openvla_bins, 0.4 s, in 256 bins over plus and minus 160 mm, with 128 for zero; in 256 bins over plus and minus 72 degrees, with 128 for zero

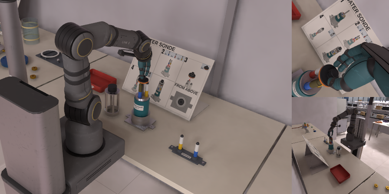R -9 -93 1366, -7 85 53, 35 -47 81, 23, tips 13 21 105, 20 56 105, 6 56 105. Base. Camera 889, 7 -85 -53

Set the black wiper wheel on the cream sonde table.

128 131 130 128 128 128 24 128 133 127 127 126 128 128 126 127 128 128 128
